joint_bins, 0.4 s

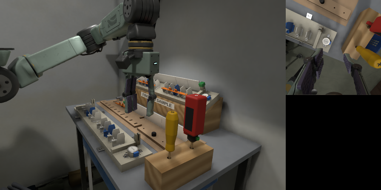R joints -10 112 77 104 65 96 62, 540 -336 187, 0 -1 -100, 34 -94 0, 49. Torso joints 618. Base. Camera 276 -690 339, 59 76 -26, 79 -61 1

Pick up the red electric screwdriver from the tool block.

169 132 134 49 139 154 208 124 128 128 128 128
